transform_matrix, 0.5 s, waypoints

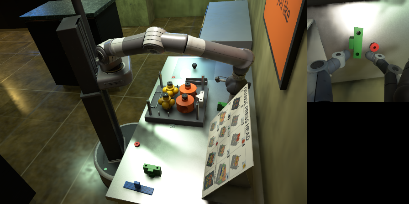R 662 -337 65, -8 11 -99, 51 86 6, 36, tips 0 -31 176, 30 124 157, 0 28 178, -30 125 157. Base. Camera 252 -1197 863, 1 78 -63, 98 -12 -14
matrix: -0.856 0.512 -0.077 0.662 0.503 0.857 0.113 -0.337 0.124 0.058 -0.991 0.065; gripper: 0.036; thumb: 0.000 -0.031 0.176; index: 0.030 0.124 0.157; middle: 0.000 0.028 0.178; ring: -0.030 0.125 0.157
base: 0.000 0.000 0.000

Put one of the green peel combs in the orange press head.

matrix: -0.861 0.503 -0.072 0.662 0.494 0.862 0.112 -0.337 0.118 0.061 -0.991 0.055; gripper: 0.018; thumb: 0.000 -0.021 0.176; index: 0.030 0.126 0.157; middle: 0.000 0.019 0.178; ring: -0.030 0.125 0.158
base: 0.000 0.000 -0.001
